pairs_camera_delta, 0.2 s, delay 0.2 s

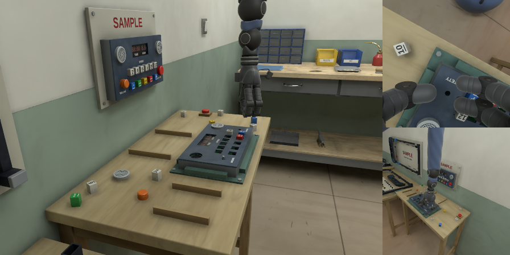R 203 -42 1034, 2 98 22, 9 22 -97, 23, tips 0 -24 160, 15 21 160, -15 21 160. Base. Camera 404, -2 -94 -34

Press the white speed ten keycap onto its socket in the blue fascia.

position x=+29 y=+7 z=+82 rotation rx=+3.6 ry=-11.0 rz=-4.0 grip=-1 thumb thumb_x=+0 thumb_y=+1 thumb_z=+0 index index_x=+0 index_y=+0 index_z=+0 middle middle_x=+0 middle_y=+0 middle_z=+0 | base forward=+0 left=+0 turn_left=+0.0
